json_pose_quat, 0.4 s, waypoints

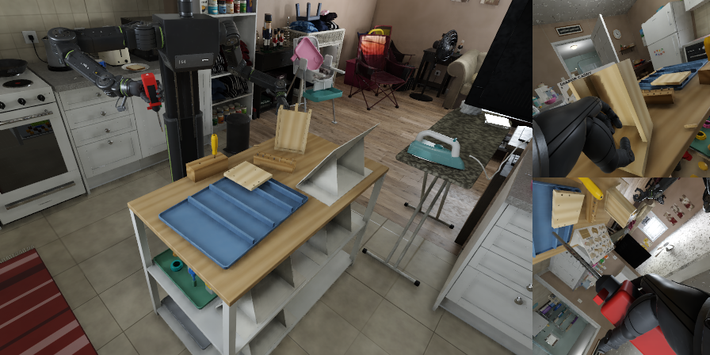R 514 -300 1236, 99 17 -1, -17 99 0, 30, tips 12 -1 106, 22 45 100, 4 38 100, -12 39 99, -24 48 90. L 261 441 931, 26 -41 -87, -94 8 -32, 8, tips 14 -24 91, 15 -54 92, 6 -36 62, -8 -34 55, -18 -33 50. Base. Camera 1570 -584 1646, -66 49 -57, 55 83 7
{"right": {"position": [0.514, -0.300, 1.236], "rotation": [0.700, -0.060, 0.709, 0.060], "gripper": 0.030, "thumb": [0.012, -0.001, 0.106], "index": [0.022, 0.045, 0.100], "middle": [0.004, 0.038, 0.100], "ring": [-0.012, 0.039, 0.099], "little": [-0.024, 0.048, 0.090]}, "left": {"position": [0.261, 0.441, 0.931], "rotation": [0.034, 0.633, -0.733, 0.248], "gripper": 0.008, "thumb": [0.014, -0.024, 0.091], "index": [0.015, -0.054, 0.092], "middle": [0.006, -0.036, 0.062], "ring": [-0.008, -0.034, 0.055], "little": [-0.018, -0.033, 0.050]}, "base": [0.000, 0.000, 0.000]}

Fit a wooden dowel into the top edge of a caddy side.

{"right": {"position": [0.514, -0.300, 1.237], "rotation": [0.698, -0.061, 0.711, 0.060], "gripper": 0.015, "thumb": [0.010, 0.023, 0.108], "index": [0.016, 0.032, 0.093], "middle": [0.005, 0.031, 0.095], "ring": [-0.009, 0.032, 0.093], "little": [-0.020, 0.042, 0.087]}, "left": {"position": [0.255, 0.320, 0.875], "rotation": [0.139, 0.567, -0.775, 0.243], "middle": [0.006, -0.037, 0.061], "little": [-0.017, -0.033, 0.050]}}
